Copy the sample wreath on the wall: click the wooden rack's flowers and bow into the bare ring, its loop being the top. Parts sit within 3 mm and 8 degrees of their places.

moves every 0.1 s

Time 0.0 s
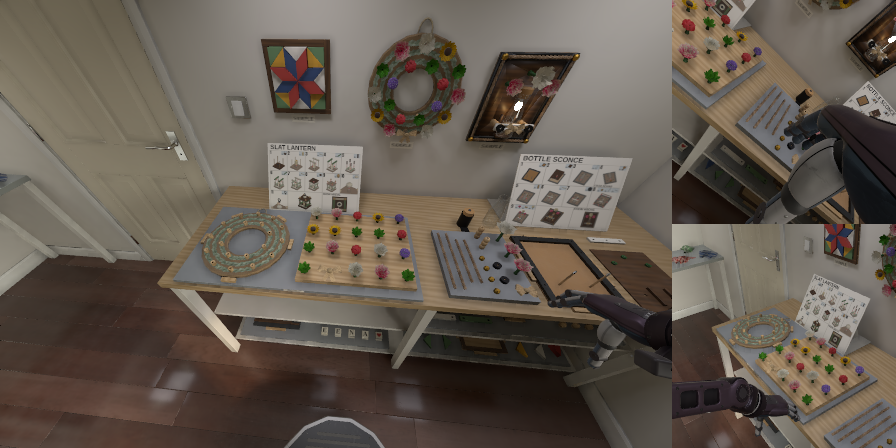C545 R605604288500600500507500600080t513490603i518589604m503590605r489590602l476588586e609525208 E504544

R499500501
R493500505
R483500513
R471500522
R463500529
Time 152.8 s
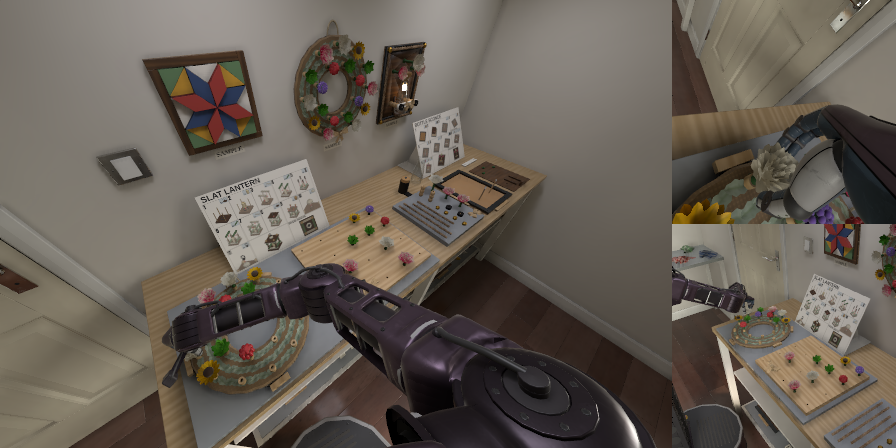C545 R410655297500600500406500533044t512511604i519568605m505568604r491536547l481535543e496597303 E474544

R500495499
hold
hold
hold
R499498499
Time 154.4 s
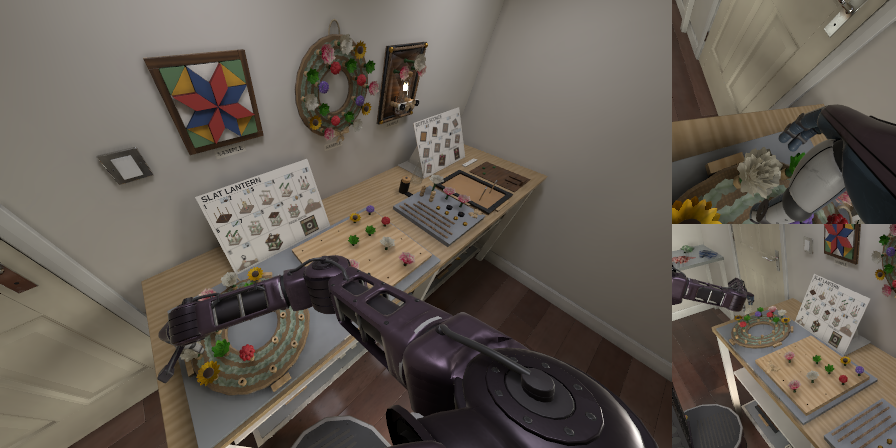C545 R412647297500600500406500533062t512501604i520577605m505576605r491535550l482534546e499595306 E474544

R530481513500503500500i500499500l500500501
R542490519500504499500t500501500r500499504l500500501
R550496524500505500500l500500501
R555499526500506500500l500500501
R556500526499505500500l500500501e555496516
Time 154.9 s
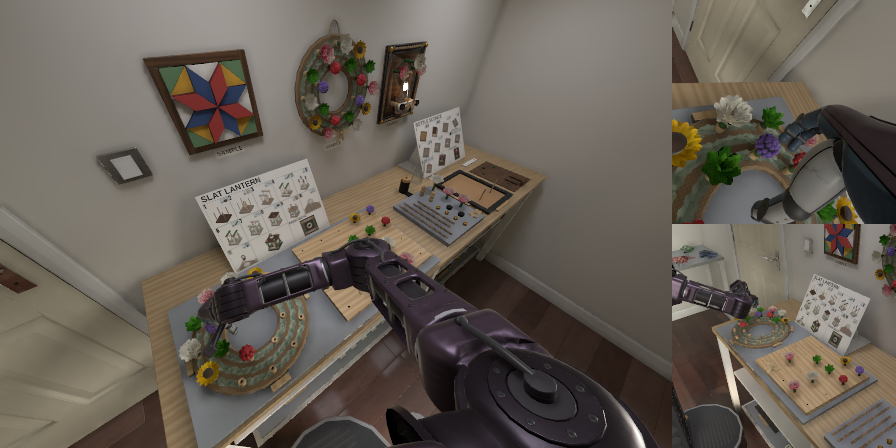C545 R433644307499600501409499541060t512503604i520576605m505576605r492534555l482534548e518593315 E474544

R556500526499505499500l500500501e555492513
R555500526500505499500e555490509
R555500526500506499500e555491504
R555500526500506500500l501500501e556489501
R556500526500506500500
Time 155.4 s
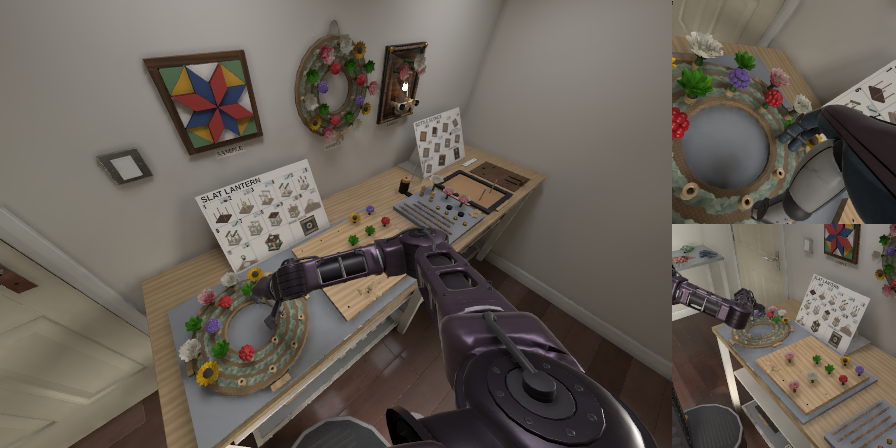C545 R457644319500600500412500548060t512503604i520576605m505576605r492534555l482534549e544589319 E474544

R555500525500505499500
R555500526500505499500l500499501
R555500526500505499500
R555500526500506500500
R555500526500506500500e543478486
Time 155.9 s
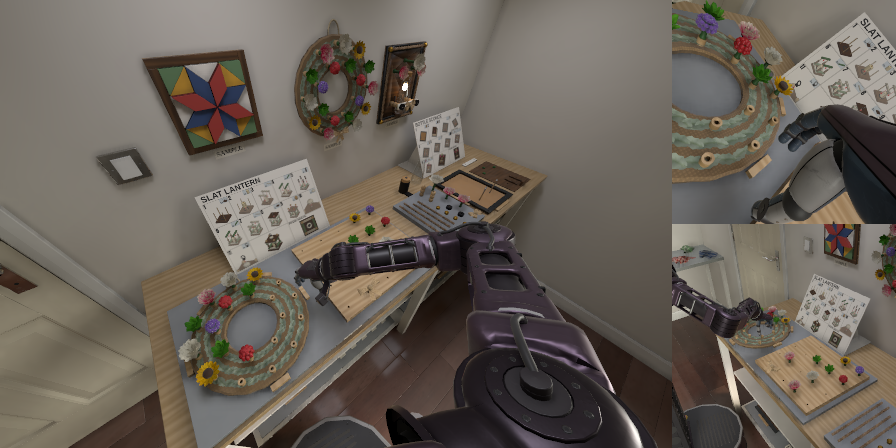C545 R486644333500600500417500556060t512503604i520576605m505576605r492534555l482533550e568582314 E474544

R556500526500505500500
R556499527500505499500
R555499526500506499500
R555500527500506500500
R555500526500506500500
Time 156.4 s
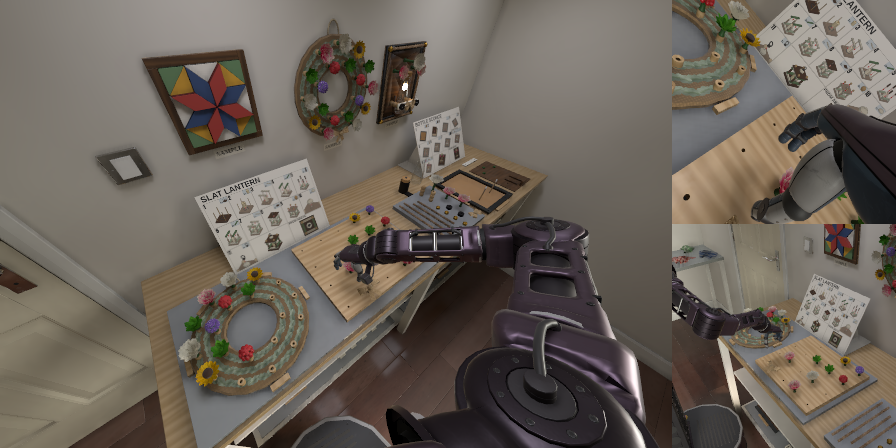C545 R510644345500600500422500563060t512503604i520576605m505576605r492534555l482533550e585572307 E474544

R556500527500505500500
R555499527500505500500
R555500527500505500500
R555499527500506499500
R554500526500506499500
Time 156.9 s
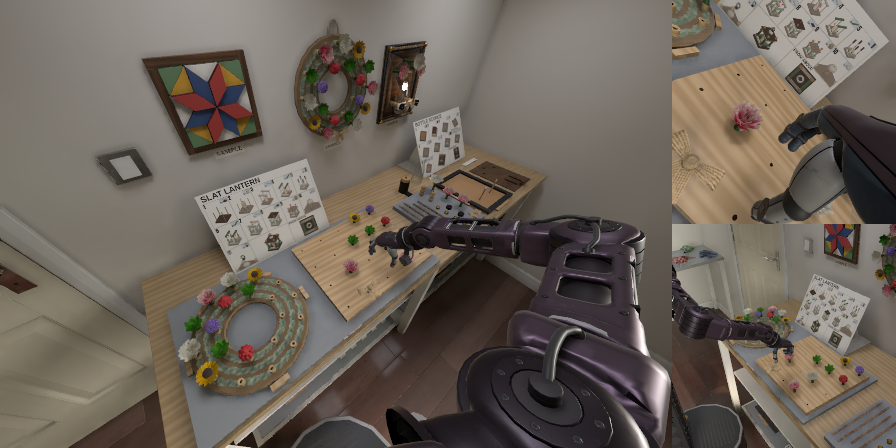C545 R540643359500600500429500570060t512503604i520576605m505576605r492534555l482533550e593566300 E474544

R553499525501506499500
R550500523501505500500
R543502520500504500500
R534506516500503500500
R521511510
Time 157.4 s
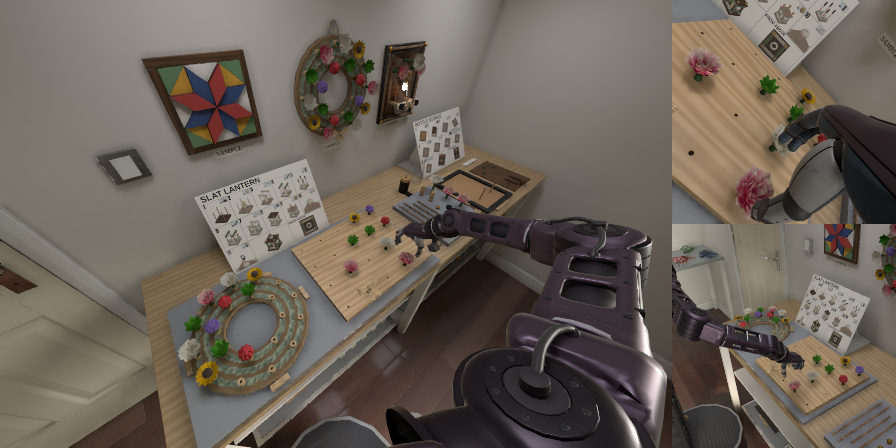C545 R559644369499600500434500575060t512503604i520576605m505576605r492534555l482533550e594566299 E474544

R511513505
R503509501
R501504500500501499500
hold
R498499499
